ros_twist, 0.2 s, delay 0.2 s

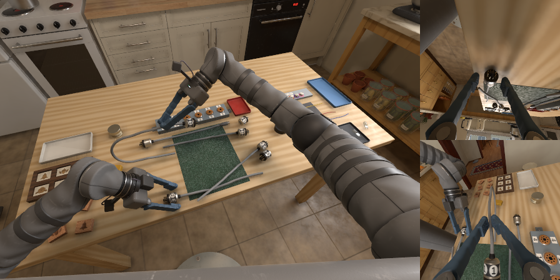R 514 124 169, -46 71 -53, 87 46 -14, 6. L 329 105 27, 11 -58 -81, 98 19 0, 54. Camera 95 -3 619, 61 -3 -79, -4 -100 0

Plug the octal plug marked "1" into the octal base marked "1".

right_twist: {linear: {x: 0.064, y: -0.009, z: 0.053}, angular: {x: 0.29, y: 0.41, z: -0.29}}
right_gripper: {position: 0.000}
left_twist: {linear: {x: 0.147, y: 0.024, z: 0.127}, angular: {x: 0.01, y: -0.45, z: -0.09}}
left_gripper: {position: 0.054}
